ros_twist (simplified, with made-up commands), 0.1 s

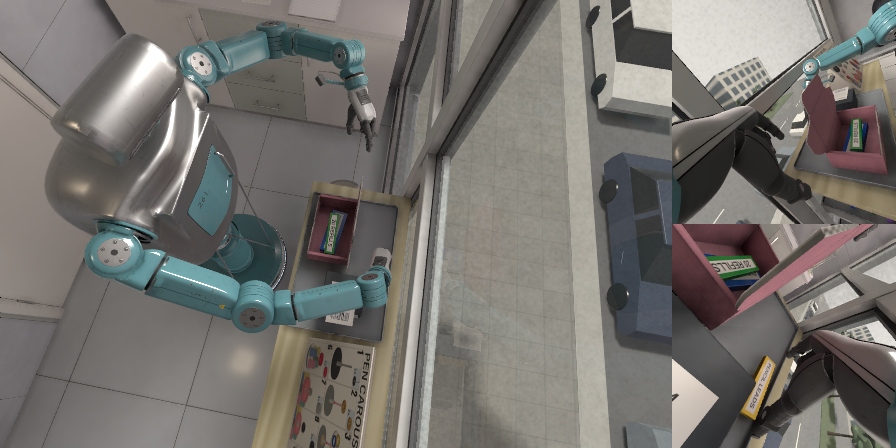R 640 -81 54, 29 0 -96, 1 100 0, 71, tips 15 -12 123, 16 106 124, 6 43 74. L 498 238 224, 4 -36 -93, -68 67 -29, 53, tips 15 0 124, 15 -93 126, 6 -43 74. Base. Camera 513 -334 1082, -4 33 -94, 98 18 3

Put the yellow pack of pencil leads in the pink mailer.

right_twist: {linear: {x: 0.000, y: 0.000, z: 0.000}, angular: {x: 0.00, y: 0.00, z: 0.00}}
right_gripper: {position: 0.071}
right_thumb: {thumb_x: 0.000, thumb_y: 0.000, thumb_z: 0.000}
right_index: {index_x: 0.000, index_y: 0.000, index_z: 0.000}
right_middle: {middle_x: 0.000, middle_y: 0.000, middle_z: 0.000}
left_twist: {linear: {x: 0.023, y: 0.035, z: 0.020}, angular: {x: 0.00, y: -0.07, z: -0.05}}
left_gripper: {position: 0.053}
left_thumb: {thumb_x: 0.000, thumb_y: 0.000, thumb_z: 0.000}
left_index: {index_x: 0.000, index_y: 0.000, index_z: 0.000}
left_middle: {middle_x: 0.000, middle_y: 0.000, middle_z: 0.000}
cmd_vel: {linear: {x: 0.000, y: 0.000}, angular: {z: 0.00}}
